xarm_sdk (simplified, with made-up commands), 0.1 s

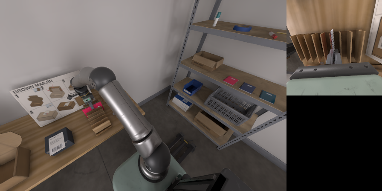R 604 147 878, -21 0 -98, 98 0 -21, 4. Base. Camera -4 101 1490, 55 -42 -72, -60 -80 0
arm.set_servo_cartesian([603.5, 147.4, 877.8, -167.7, -0.1, 89.9])
arm.set_gripper_position(30)
base.move(0.0, 0.0, 0.0)

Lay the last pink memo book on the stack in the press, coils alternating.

arm.set_servo_cartesian([606.6, 145.1, 890.9, -168.1, 0.2, 90.4])
arm.set_gripper_position(0)
base.move(0.0, 0.1, 0.0)
